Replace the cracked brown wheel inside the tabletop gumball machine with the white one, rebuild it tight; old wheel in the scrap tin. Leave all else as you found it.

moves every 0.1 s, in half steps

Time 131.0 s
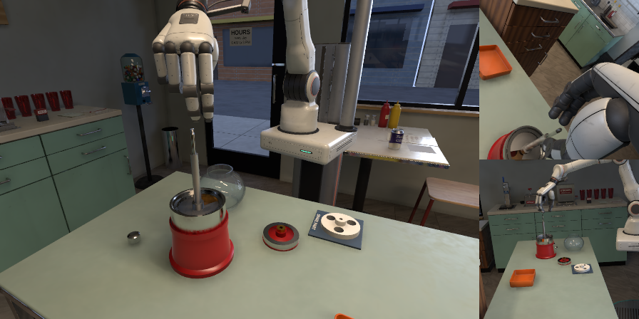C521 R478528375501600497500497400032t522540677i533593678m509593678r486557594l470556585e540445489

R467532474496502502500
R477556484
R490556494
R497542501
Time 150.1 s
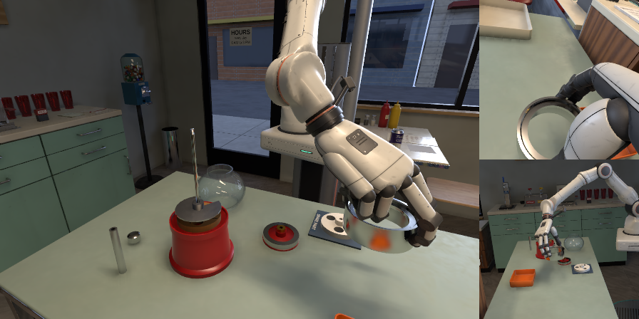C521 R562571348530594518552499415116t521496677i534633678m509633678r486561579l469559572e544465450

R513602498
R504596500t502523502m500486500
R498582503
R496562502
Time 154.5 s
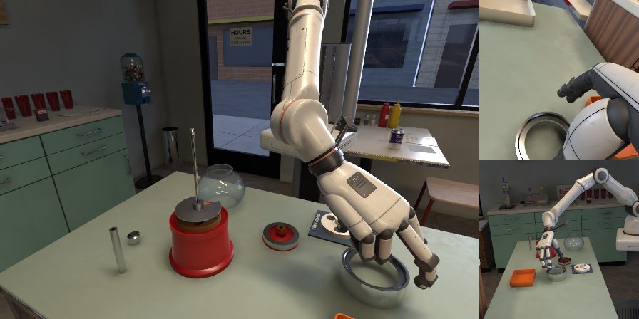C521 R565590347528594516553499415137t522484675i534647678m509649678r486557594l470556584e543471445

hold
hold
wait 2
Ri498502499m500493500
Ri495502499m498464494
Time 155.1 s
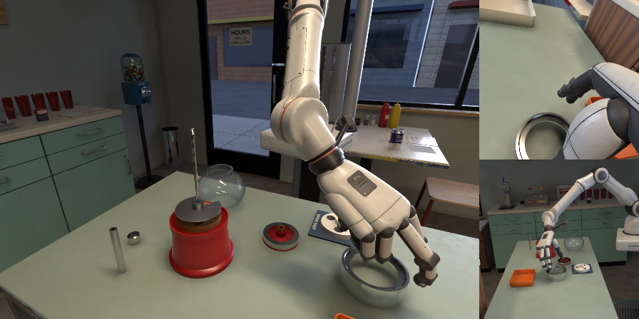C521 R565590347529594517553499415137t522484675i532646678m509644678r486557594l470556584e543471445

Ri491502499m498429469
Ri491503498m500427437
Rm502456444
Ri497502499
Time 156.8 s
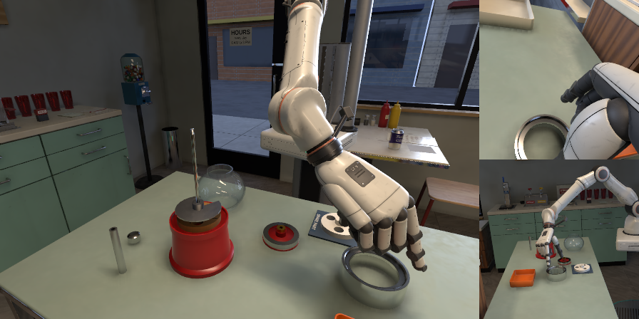C521 R563584348529594516552499415085t522494676i522638679m509562606r486557594l470556584e543469447

R445442519501510498500t500513500i500492499
R430442521499512497500t500513500i500494498
R426450524501514498500t499513500i499493499
R426452524501514498500t499514500i499488500
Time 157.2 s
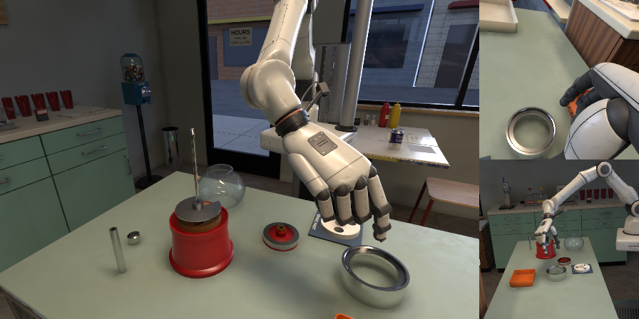C521 R550574351531594514545498411066t522509676i521630678m509562606r486557594l470556584e539462455

R424450523501514498500t500511499i500487500
R423450524501512498500t500510496i500487500
R425452525501512498500t500509490i500487491
R425452525501514498500t501509483i501488485
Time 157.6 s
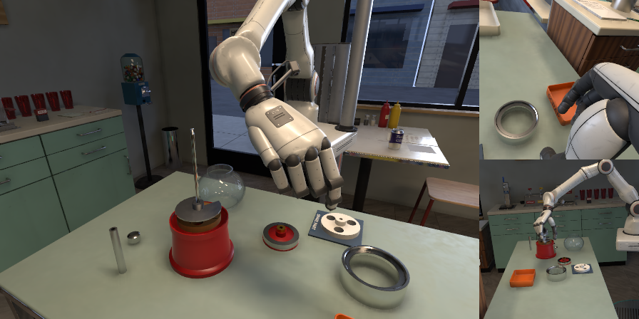C521 R531562356535593509534497406038t521526669i521608672m509562606r486557594l470556584e535459462

R423450524501514498500t501505488i502489481
R426452524500512500500t501503491i502491488
R427452522500514500500t501507494i501497494
R426450524501514498500t501505496i500498499
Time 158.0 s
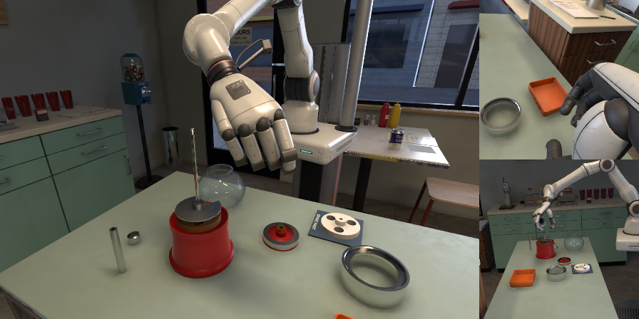C521 R515552360536593505523496403026t523534656i523599656m509562606r486557594l470556584e532456468

R425450525501514498500
R425450525501512498500t500500499
R426452524501512498500t500501500i500499500
R424454523501514498500t500498501i501498499
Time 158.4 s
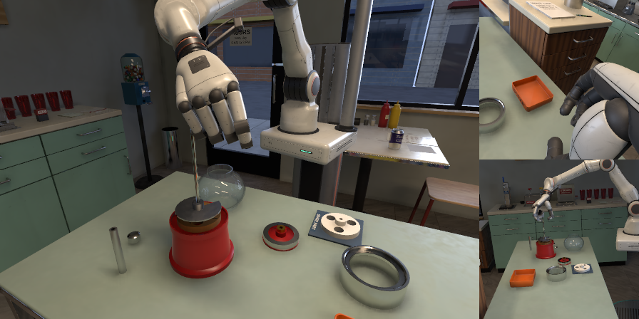C521 R500543364538592502514496401024t523535655i524598657m509562606r486557594l470556584e528455472

R424454523500514500500t500501500i500499500
R425464525500514500500
R423478524501514498500
R431508522501512498500
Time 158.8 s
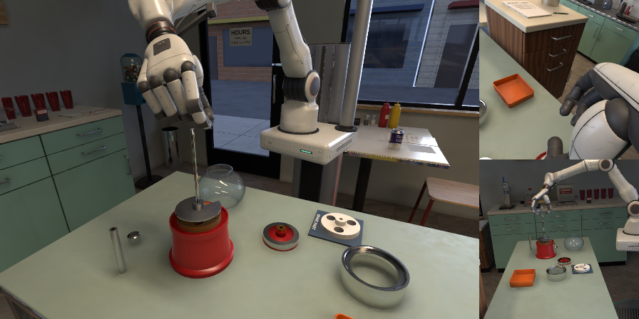C521 R481535369539592497502496400023t523535655i524597657m509562606r486557594l470556584e523456475

R445538519500510500500
R468568511500506500500
R484584507500504500500
R495592504
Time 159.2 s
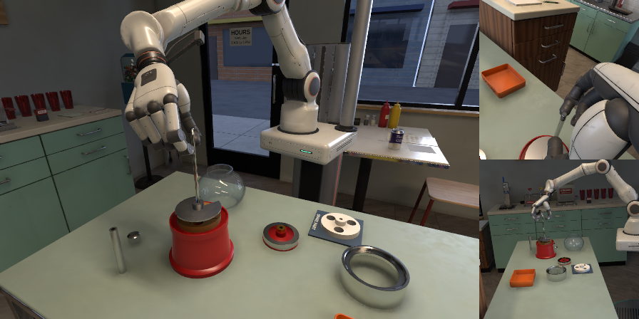C521 R474548370540592496498497400023t523535655i524597657m509562606r486557594l470556584e518460473

R501588503
R502586501
R502586501
R502566501
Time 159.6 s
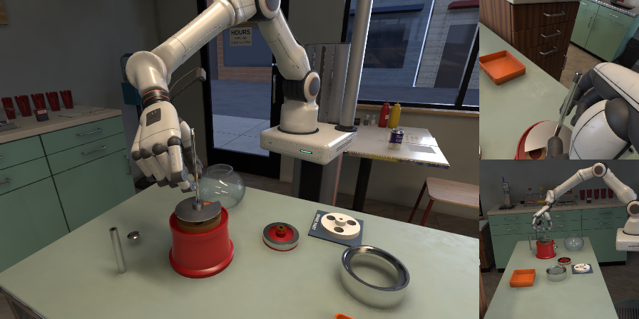C521 R474570370540592496498497400023t523535655i524597657m509562606r486557594l470556584e513465469

R502546504
R501520503
R501504503
hold
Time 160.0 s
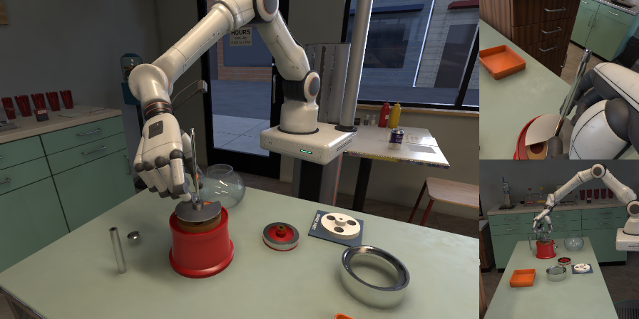C521 R474574371540592496497497400023t523535655i524597657m509562606r486557594l470556584e512467467

hold
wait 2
R502508501
R502520501
R502528501
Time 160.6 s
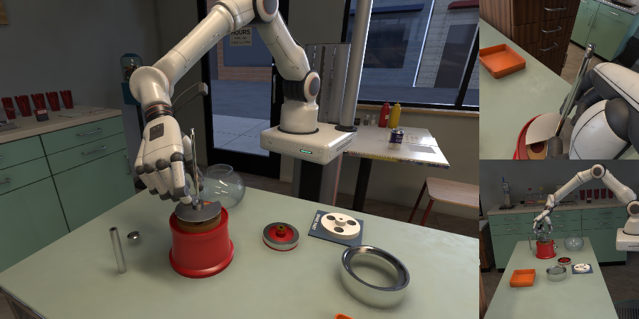C521 R474575371539592496497497400023t523535655i524597657m509562606r486557594l470556584e511467467

R501528503
R501524503
R501518503t501503500i501497500
R501510503t501505500i501495500
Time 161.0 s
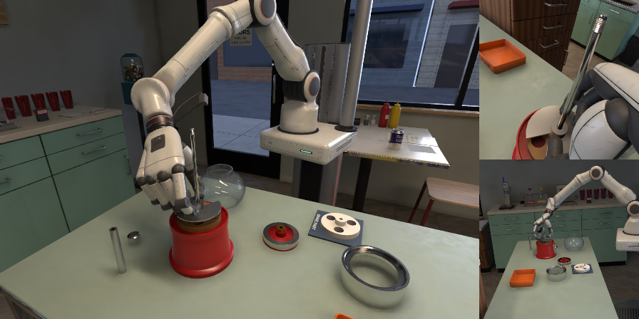C521 R475582371540592496497497400022t523536655i524597657m509562606r486557594l470556584e510470465

R501504503i501495500
Rt500503500i500495500
Rt500502500i500495500
Rt500502500i500495500
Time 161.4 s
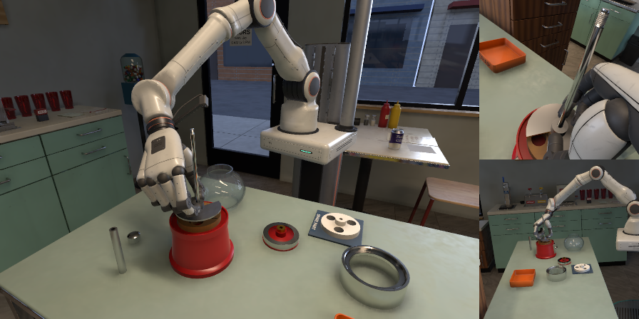C521 R474582371539592496497497400015t525540655i525591657m509562606r486557594l470556584e510470465

Rt500503500i501494500
Rt500503500i501494499
Rt500504500i501494499
R502500501t499501500i500498499
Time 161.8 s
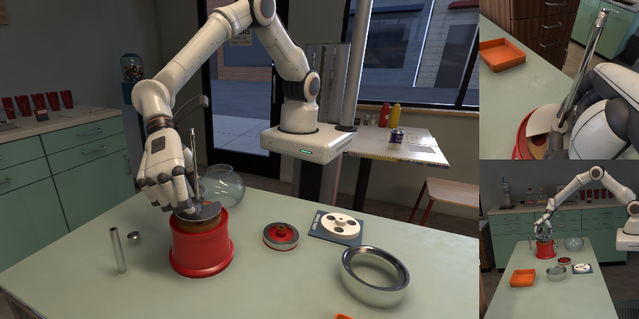C521 R474583371539592496497497400009t525543655i526585657m509562606r486557594l470556584e510470465

Rt500505498i501494497m500500496r500501497l500500498
Rt501510496i502489494m500499495r500500496l501500496
Rt501512495i502488494m500500495r500500496
Rt500509497i501491496m500500495r500500496l501501496
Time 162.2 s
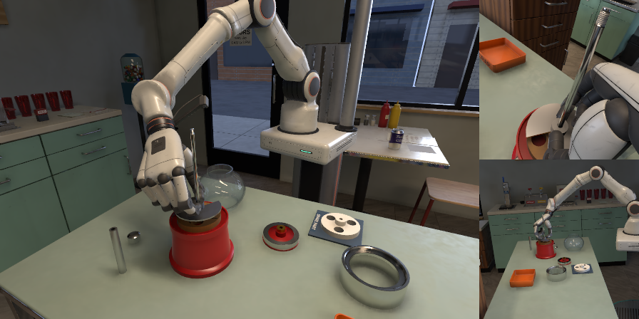C521 R474583371539592496497497400008t525544654i526584656m509561601r486557590l470556581e510470465

Rt500505499i501494498m500500496r500500496l501501496
R500496500m500500496r500501496
R500484500t500507498i501493497m500500496r500501496l500501497
R501468503t500506498m500500496r499501496l500501497
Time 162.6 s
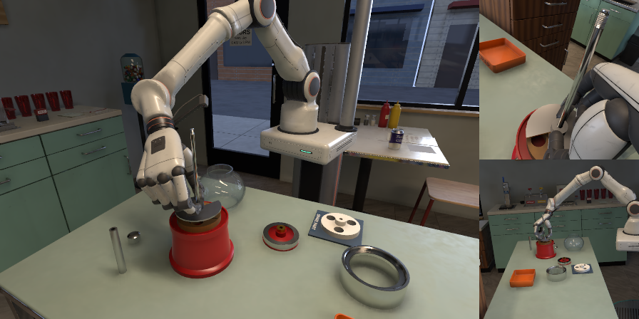C521 R474582370539592496497497400008t525544654i526584657m509562596r486558586l470557577e510470465

R501442503m500500496r499501496l500501497
R501426503t501507497i502492496m500501496r499501497l500501497
R502414501t501506498i501493497r500502497l500501498
R502412501t501507497i501492496m500502498
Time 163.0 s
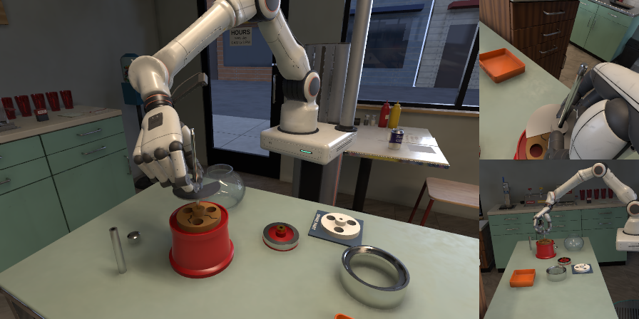C521 R474567371539592495497496400008t524544654i525584657m509563590r486559581l469559573e514464469

R501410503t501509497i501491496r500502499
R501412503t501510496i502489495r499502499
R501412503t501511496i502488494
R500412500t502513495i503487493
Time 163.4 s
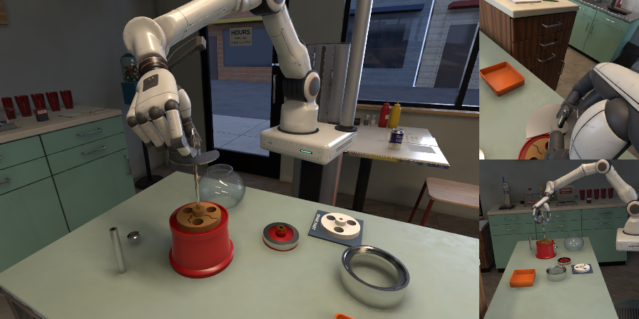C521 R474548370539592496497496400009t524544654i525584657m509564589r485561579l469559572e518459473

R501410503i502488494
R500410504
R493424512500502500500
R485442521500504500500
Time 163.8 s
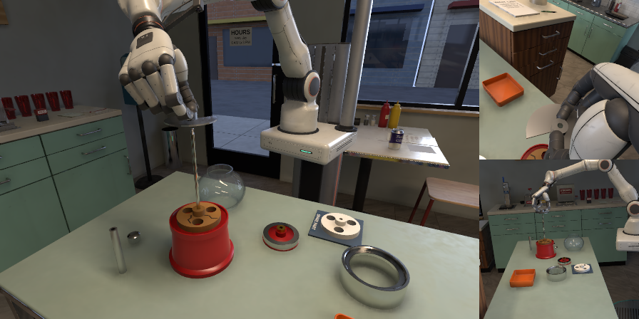C521 R473530371539592495496496400009t524544654i525584657m509564589r485561579l469559572e521456476

R473474538501508498500
R462508552501512498500
R454538563501514498500
R448556572501516498500
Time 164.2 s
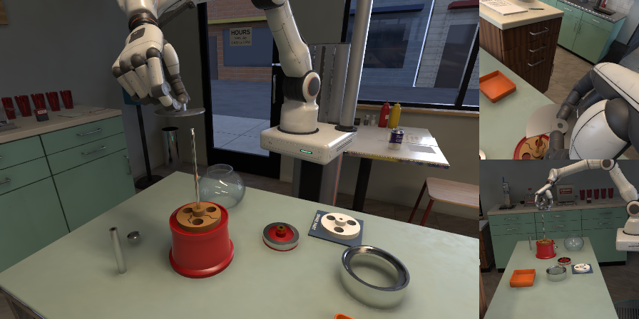C521 R467529379539592493489497401009t524544654i525584657m509564589r485561579l469559572e521454481

R445562577500516500500
R446560575502516501500
R447564574502516501500
R451570568502516501500
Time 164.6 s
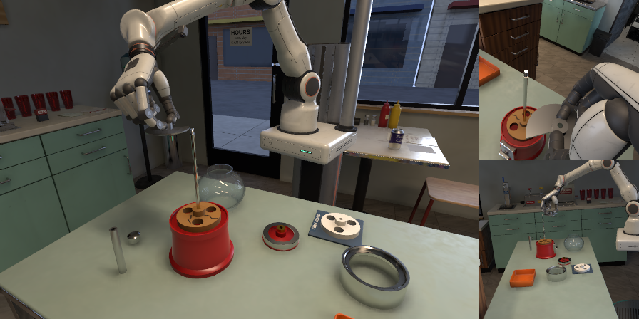C521 R453545397538592488476497403009t524544654i525584657m509564589r485561579l469559572e517454486

R456578560502514501500
R462588552503512502500
R472598539503510502500
R482602527502506501500
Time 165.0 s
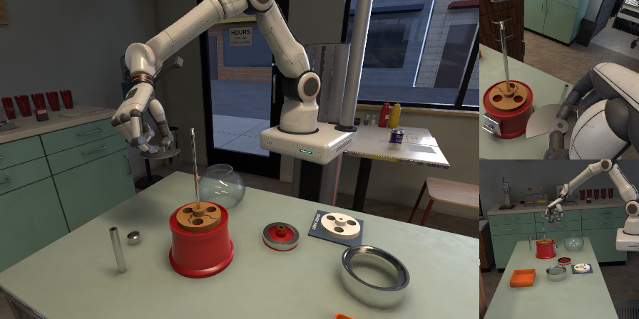C521 R445562407537592486467498406009t524544654i525584657m509564589r485561579l469559572e510458488

R491608516
R499610506
R502608501
R502606501
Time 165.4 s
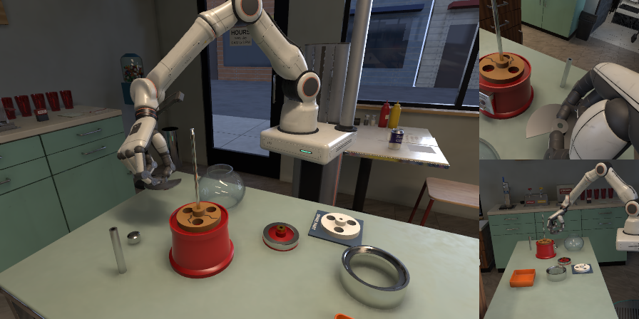C521 R443589410537592486466499406009t524544654i525584657m509564589r485561579l469559572e500467484

R503600499499502502500
R501588498
R501566498
R503544499
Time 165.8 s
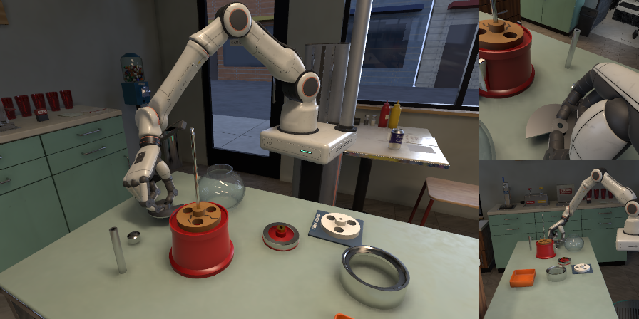C521 R443609410538591485465499406009t524544654i525584657m509564589r485561579l469559572e492477481

R503518499
R502504501
hold
hold
hold
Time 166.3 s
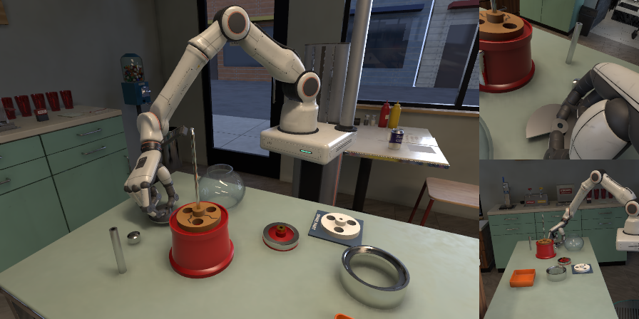C521 R443611410537592485465499406009t524544654i525584657m509564589r485561579l469559572e491479481

hold
R503498499
hold
R504498500
hold
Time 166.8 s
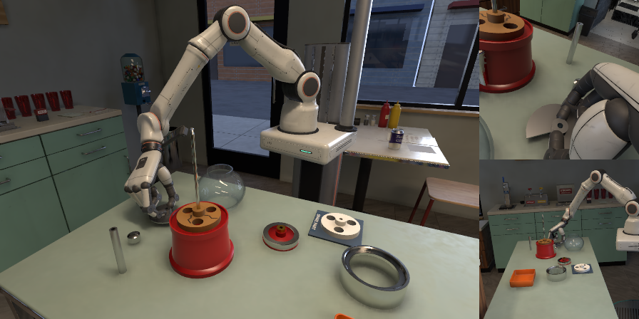C521 R444611410537592485465499406009t524544654i525584657m509564589r485561579l469559572e492479480

R502496501
hold
R502500501501500503500
R501508503
R501512503501500503500
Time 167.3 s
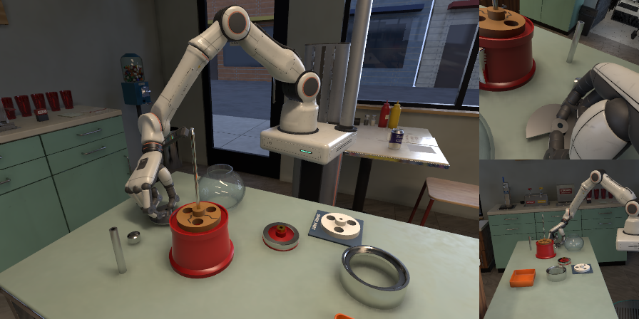C521 R444613410536592485465499406009t524544654i525584657m509564589r485561579l469559572e492479480

R499514502
R503510499
hold
hold
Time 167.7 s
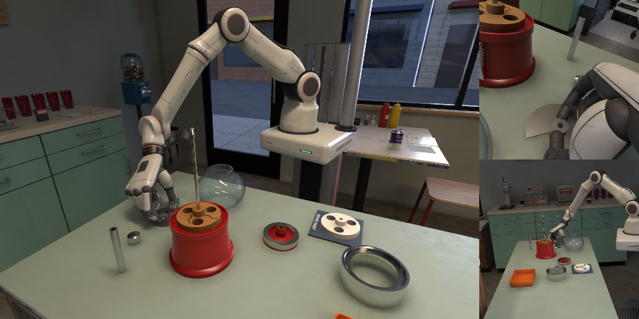C521 R443615410535593485465499406009t525544654i525584657m509564589r485561579l469559572e491480480

R502500501
hold
R502502501t501506498i501494498
Rt499500500i500499500
Rt500499500i500501500
Rt500498500i500502500
Rt500498500i500502500
Rt500497500i500503500
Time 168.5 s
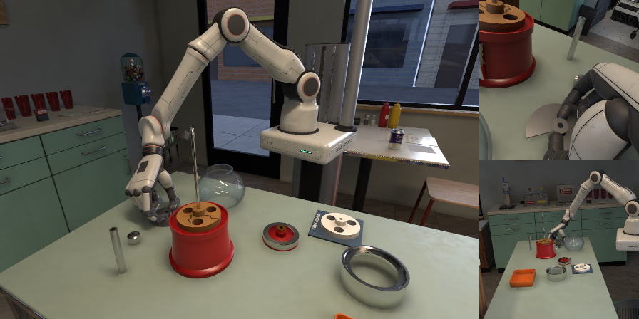C521 R443615410535593485465499406012t525541654i525585656m509564589r485561579l469559572e491480480

Rt499492501i498512500m500498506r500498505l501498504
Ri498516500m500499508l500498504
Rt499495501i498515500m500500508r500498509l501496505
Rt499498500i498509500m500500509r500498507l501499506
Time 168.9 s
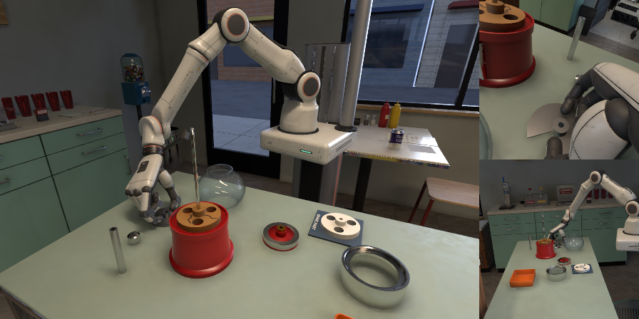C521 R443615410535593485465498406026t524535655i524600655m509563597r486559586l469556577e491480480

R502488501t499498500i499506501m500499507r500500505l501499505
R503470499i499503501m500499506r500500503l500501504
R503444488500498500500t500501500i500497501r500500503l501500503
R507420469500494500500i501494500
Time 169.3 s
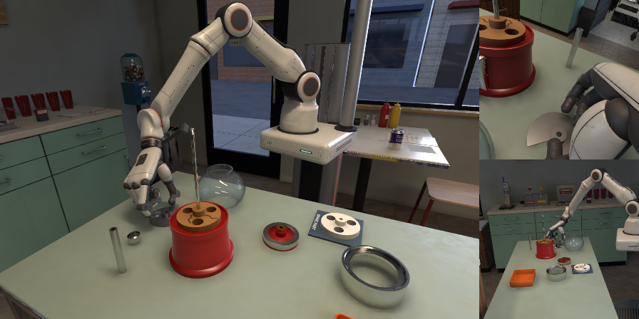C521 R444609409535592485465498406029t523533655i523604657m509562605r486558592l469556583e493476480

R512414449500490500500r500499502l501500502
R517424429498486499500
R523436414498484499500i500499500
R531444412498484499500
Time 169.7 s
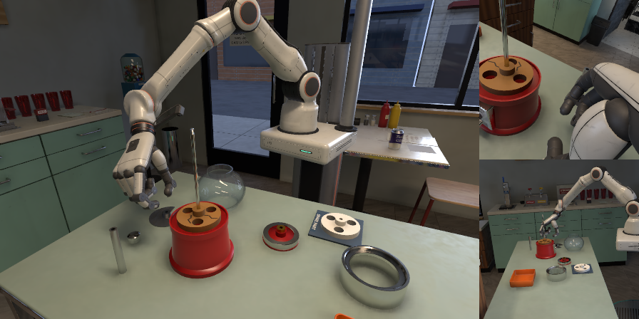C521 R448591391537592489476498403025t523535655i524599656m509562605r486557594l470556585e499473476

R545444420498484499500
R559444428498482499500
R570446439497482498500
R579448449497484498500
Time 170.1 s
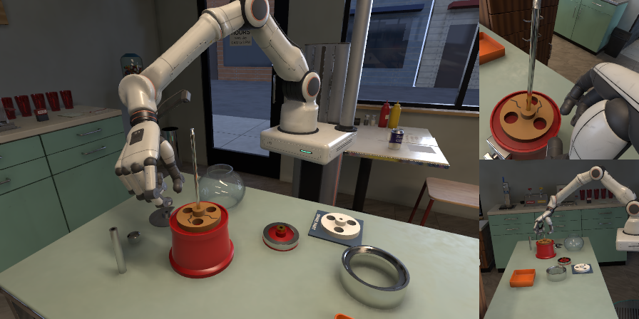C521 R462579377538592493489497401024t523535655i524599656m509562605r486557594l470556585e505471470

R577458460498486499500
R564474470498488499500
R545496482497492498500
R523516493498496499500
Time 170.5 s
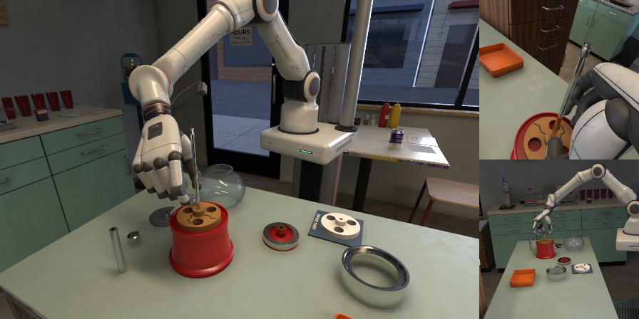C521 R474576371538592496497496400024t523535655i524599656m509562605r486557594l470556585e511467468

R511522497499498497500
R503514499
hold
R500496504
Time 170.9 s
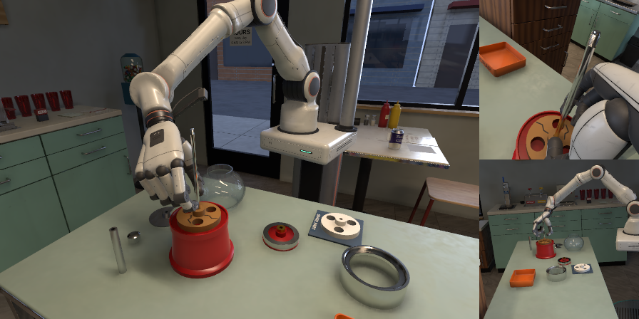C521 R474578370540592496498497400024t523535655i524599656m509562605r486557594l470556585e511469466

hold
R501504503
R501516503
R501524503
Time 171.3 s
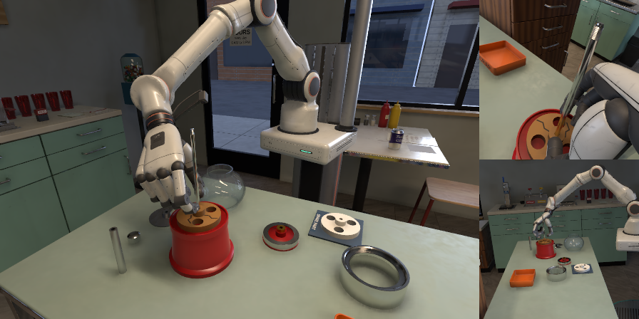C521 R474580371540592496498496400024t523535655i524599656m509562605r486557594l470556585e510469466

R501528503
R501526503
R501520503
R501514503t501505500i501495500
